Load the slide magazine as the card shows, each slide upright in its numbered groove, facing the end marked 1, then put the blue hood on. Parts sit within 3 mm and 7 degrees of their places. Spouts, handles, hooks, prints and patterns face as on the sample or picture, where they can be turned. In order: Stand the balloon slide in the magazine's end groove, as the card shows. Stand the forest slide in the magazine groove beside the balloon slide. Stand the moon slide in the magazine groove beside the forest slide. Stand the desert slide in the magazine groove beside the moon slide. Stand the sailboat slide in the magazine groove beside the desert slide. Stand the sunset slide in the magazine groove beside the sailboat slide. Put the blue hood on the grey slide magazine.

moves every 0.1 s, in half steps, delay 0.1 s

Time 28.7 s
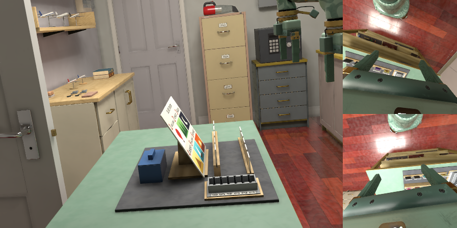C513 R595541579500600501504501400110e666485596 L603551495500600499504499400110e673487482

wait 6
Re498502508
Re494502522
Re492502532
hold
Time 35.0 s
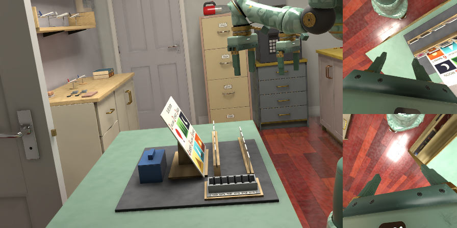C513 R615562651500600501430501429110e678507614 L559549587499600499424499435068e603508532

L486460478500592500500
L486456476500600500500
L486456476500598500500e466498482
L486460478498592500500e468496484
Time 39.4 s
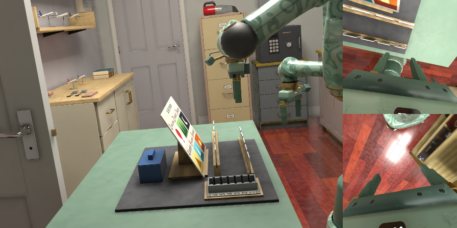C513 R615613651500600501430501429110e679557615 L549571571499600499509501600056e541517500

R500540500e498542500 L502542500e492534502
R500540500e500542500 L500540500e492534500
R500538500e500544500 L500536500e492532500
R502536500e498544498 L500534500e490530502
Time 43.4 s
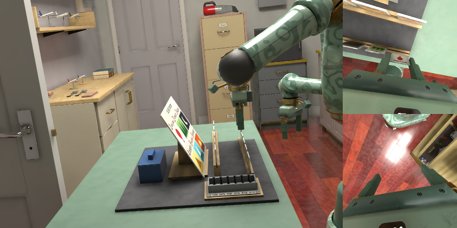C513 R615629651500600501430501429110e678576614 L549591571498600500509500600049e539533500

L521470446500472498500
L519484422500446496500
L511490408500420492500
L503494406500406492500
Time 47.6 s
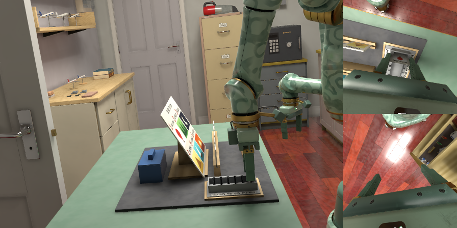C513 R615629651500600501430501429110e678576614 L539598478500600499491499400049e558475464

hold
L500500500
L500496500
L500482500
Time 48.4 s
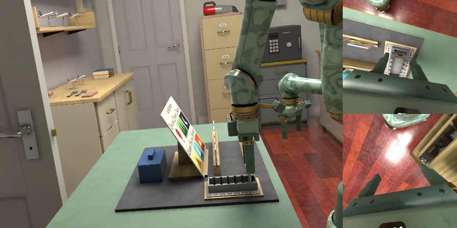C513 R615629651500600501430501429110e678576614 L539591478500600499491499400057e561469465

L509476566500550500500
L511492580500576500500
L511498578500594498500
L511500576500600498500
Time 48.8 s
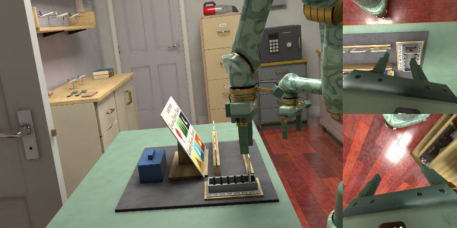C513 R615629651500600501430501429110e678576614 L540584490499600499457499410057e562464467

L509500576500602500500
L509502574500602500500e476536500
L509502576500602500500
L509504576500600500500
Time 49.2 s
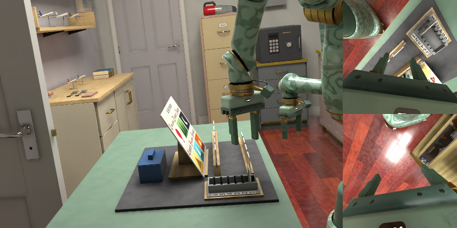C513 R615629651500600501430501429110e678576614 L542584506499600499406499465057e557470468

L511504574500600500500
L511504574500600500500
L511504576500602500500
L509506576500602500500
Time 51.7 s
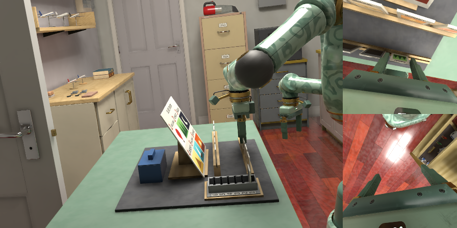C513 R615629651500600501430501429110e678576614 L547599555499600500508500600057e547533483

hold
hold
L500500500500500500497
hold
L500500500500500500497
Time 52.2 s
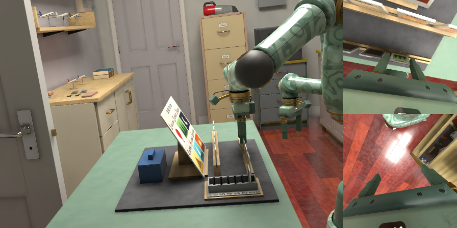C513 R615629651500600501430501429110e678576614 L547599555498600500509500600054e547533483

hold
L500498500500500500497
hold
L500498500500500500497
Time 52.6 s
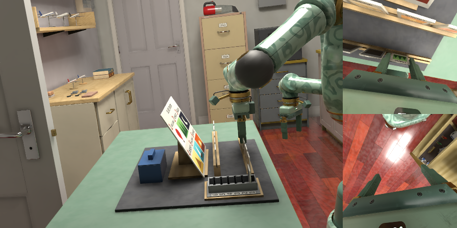C513 R615629651500600501430501429110e678576614 L547599555499600500509500600049e547533483

hold
L500498500
L502484500
L502464498
L500440498
L498426492500494500500
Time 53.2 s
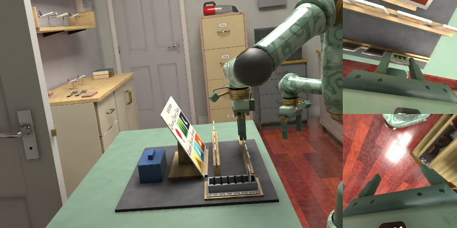C513 R615629651500600501430501429110e678576614 L547595554499600500509500600049e546531483

L494438464500472496500
L491460434500446494500
L489480420500422494500
L487492422500406492500
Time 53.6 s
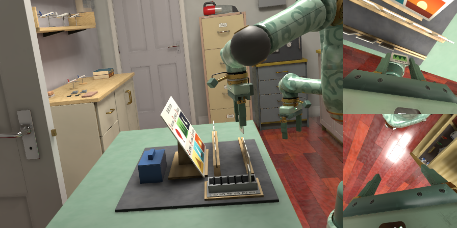C513 R615629651500600501430501429110e678576614 L546583547500600500488500599049e545515476

L489498424500400492500
L489500424498400492500
L487500424500400492500
L487502422500398492500
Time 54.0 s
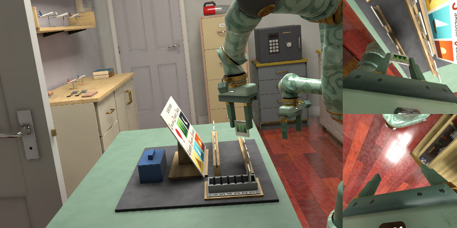C513 R615629651500600501430501429110e678576614 L544582530505600502426503567049e549488469

L487504424500398492500e532436492
L487506426500400490500
L487506424500400490500
L485508424500400492500
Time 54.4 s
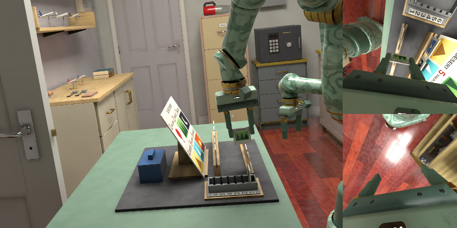C513 R615629651500600501430501429110e678576614 L541583514508599507400509497049e556473468

L485508426498400492500
L485510424498400492500
L485510424498402492500
L485512424500404494500
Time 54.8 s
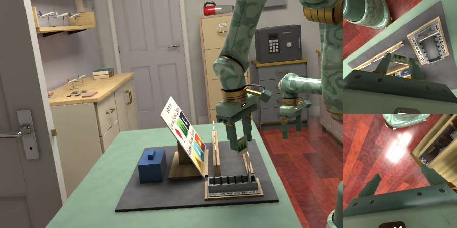C513 R615629651500600501430501429110e678576614 L538585498507599513431514429049e560467467

L485516424500418494500
L487518426500438494500
L491520446498466496500
L496518472498488500500
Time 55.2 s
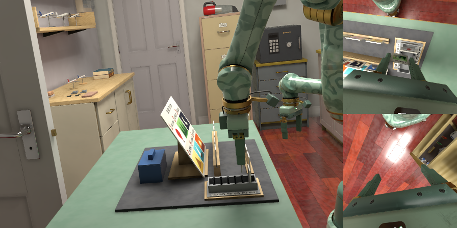C513 R615629651500600501430501429110e678576614 L535588481503599516485516402049e563469463

R500500502 L498510490
L500502498
hold
L502500500500500500500
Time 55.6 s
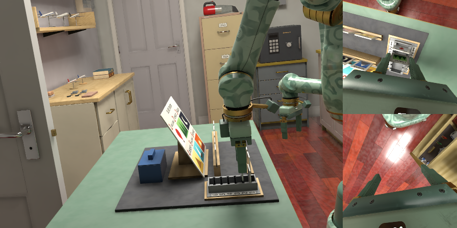C513 R615629651500600501430501429110e678576614 L534591478502599515490515402049e563471462

hold
hold
L500504502
L500508500
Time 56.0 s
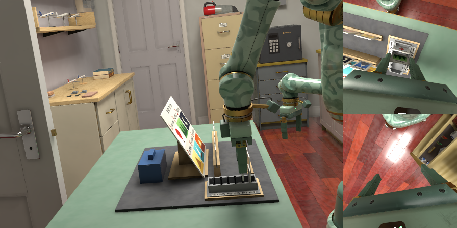C513 R615629651500600501430501429110e678576614 L534591478502599515490515402049e563471462

L500510498496500500500
L500508498492500500500
L500506500488500500500
L500506502484500502500
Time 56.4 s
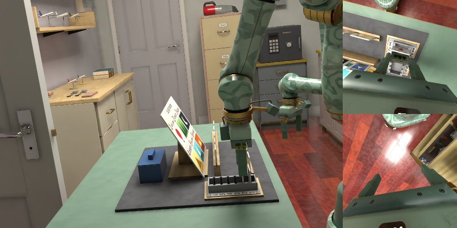C513 R615629651500600501430501429110e678576614 L534593478502599511490511401049e561472464

L500510502484500502500
L502516504488500502500
L502520502492500500500
L502518502496500500500
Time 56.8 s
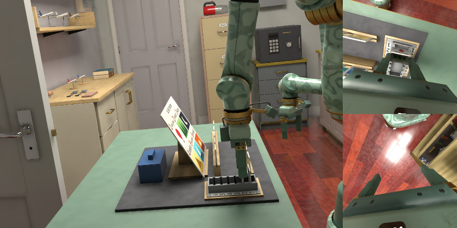C513 R615629651500600501430501429110e678576614 L534596478501600501490501400049e551470474

hold
hold
L502500500
hold
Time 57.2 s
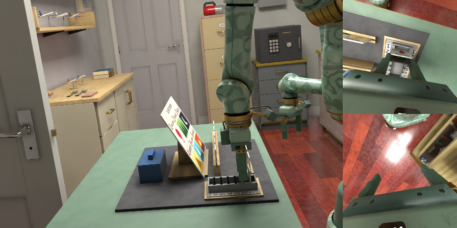C513 R615629651500600501430501429110e678576614 L534598479501600500490500400049e548472477

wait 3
L502498500
hold
hold
L502498500500500500508
hold
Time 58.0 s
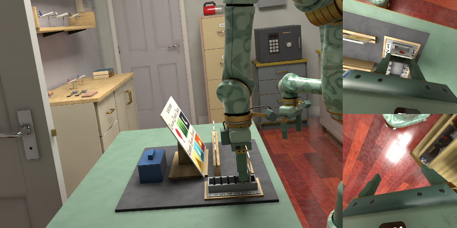C513 R615629651500600501430501429110e678576614 L534598479501600500490500400049e548472477

hold
hold
L500498500
L500486500
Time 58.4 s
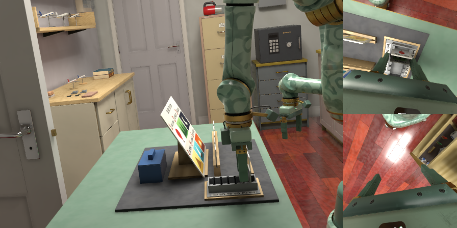C513 R615629651500600501430501429110e678576614 L535598479501600500490500400057e548472477

L502468500
L502448500
L500436504
L496442526
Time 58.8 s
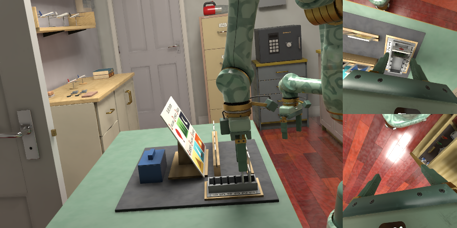C513 R615629651500600501430501429110e678576614 L534589479500600500490500400057e552466476

L489456550
L481468572
L477474588
L477480596
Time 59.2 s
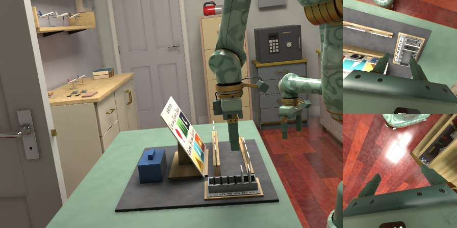C513 R615629651500600501430501429110e678576614 L531581490501600499490499400057e554458481

L477484598
L475492598
L475498594
L479510582502498502500
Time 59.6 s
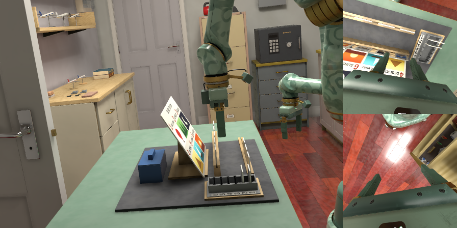C513 R615629651500600501430501429110e678576614 L526578511501600499490499400057e547455494

L483520566
L490526540e474520546
L496524514
L500514502
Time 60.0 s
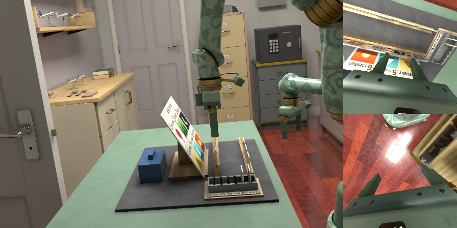C513 R615629651500600501430501429110e678576614 L523583523500600499491499400057e541459506

hold
hold
hold
hold
hold
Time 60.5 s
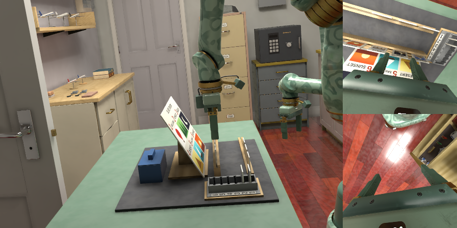C513 R615629651500600501430501429110e678576614 L523584523500600500491500400057e540460508

L498498498
hold
hold
L500500500
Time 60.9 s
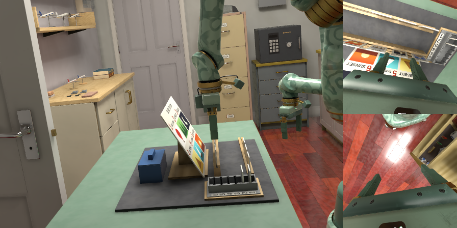C513 R615629651500600501430501429110e678576614 L523584523500600500491500400057e540460507

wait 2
L502506500
L502516500
L500524500
L500530500
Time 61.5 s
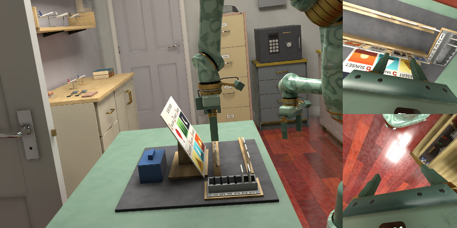C513 R615629651500600501430501429110e678576614 L523585523500600500491500400057e539461508

L500528500
L500520500500502500500
L502510500
hold
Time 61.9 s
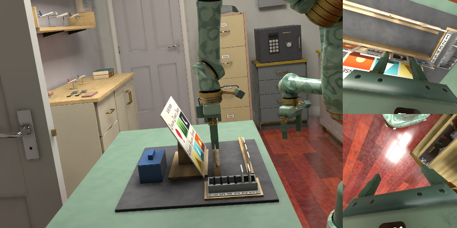C513 R615629651500600501430501429110e678576614 L523591523500600500490500400057e536466512

hold
hold
L500500500500500500497
hold
L500498500500500500497
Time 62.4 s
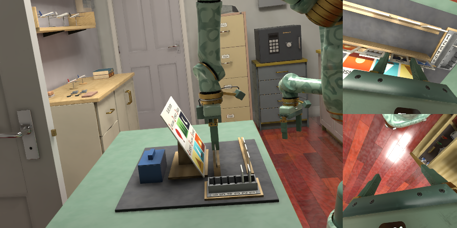C513 R615629651500600501430501429110e678576614 L523592523500600500490500400054e536466512

hold
L500500500500500500497
hold
L502500500500500500497
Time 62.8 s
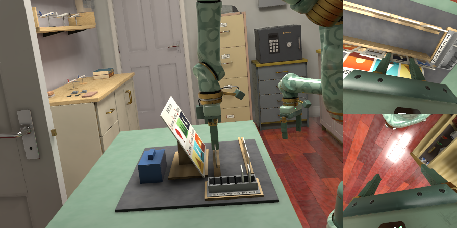C513 R615629651500600501430501429110e678576614 L523591523500600500490500400049e536466512

hold
L500492498
L500480498
L504466500
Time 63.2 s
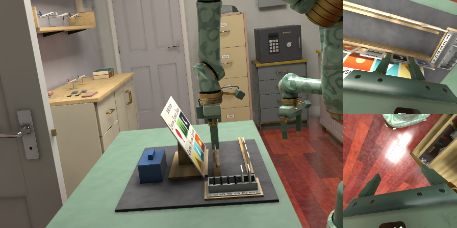C513 R615629651500600501430501429110e678576614 L523591523500600499490500400049e536465512

L510454500
L518458486
L534476462502500500500
L537490436506500500500
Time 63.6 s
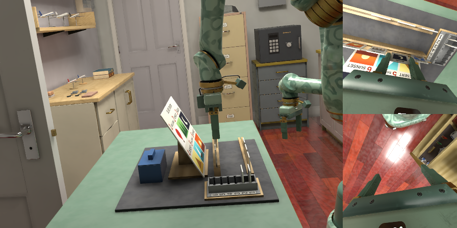C513 R615629651500600501430501429110e678576614 L525583522500600500490500400049e541459507

L529500416508500498500
L523508406510500498500
L515514402510500498500
L509516404510500498500
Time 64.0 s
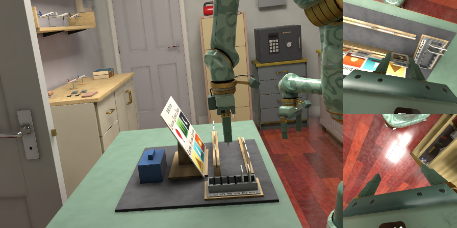C513 R615629651500600501430501429110e678576614 L531582506501600506490506401049e548458488

L503518406508500500500
L497522410508500500500
L491524422506500498500
L489522446
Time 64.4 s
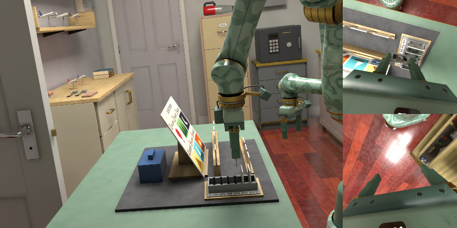C513 R615629651500600501430501429110e678576614 L532586486501599513490513401049e561467466

L490520470500500500500
L492514488
hold
hold
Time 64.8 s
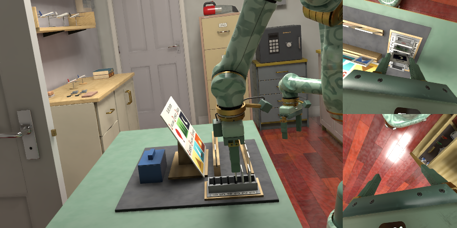C513 R615629651500600501430501429110e678576614 L530591478502599515490515402049e563473462

hold
hold
L498504500
L498510498
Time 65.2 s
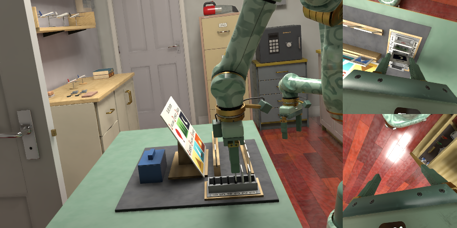C513 R615629651500600501430501429110e678576614 L530591478502599515490515402049e563473462

L500510498496500500500
L500506498492500502500
L502506500488500502500
L500508502484500502500
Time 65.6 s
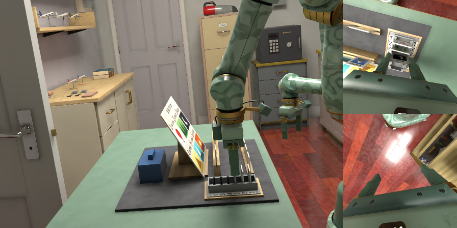C513 R615629651500600501430501429110e678576614 L530593478501599511490511401049e561474463

L500512502484500500500
L500516502488500500500
L500518502492500502500e470506528
L502518502e476508520
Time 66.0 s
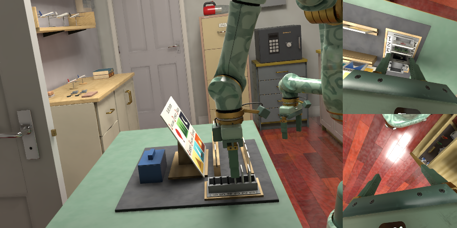C513 R615629651500600501430501429110e678576614 L529596479500600501490501400049e554472470

L502510500498500500500
hold
hold
hold
L500500500500500500508
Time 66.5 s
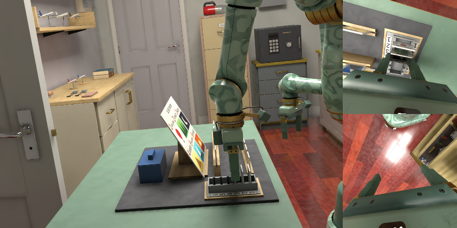C513 R615629651500600501430501429110e678576614 L530598479500600499490499400049e550474473

hold
hold
hold
L502490500
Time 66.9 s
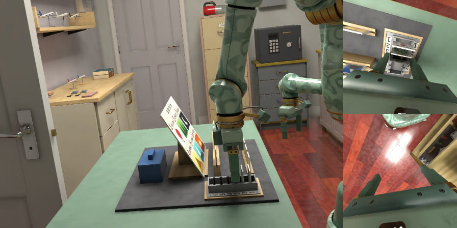C513 R615629651500600501430501429110e678576614 L530598479500600499490499400057e550474473

L502478500
L502458502
L504440506
L512440522
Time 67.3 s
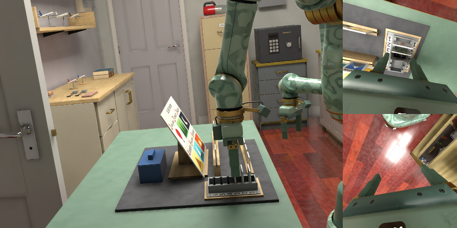C513 R615629651500600501430501429110e678576614 L530593479500600499490499401057e552469473

L527456550
L533478564
L531496560
L531508554e465494562
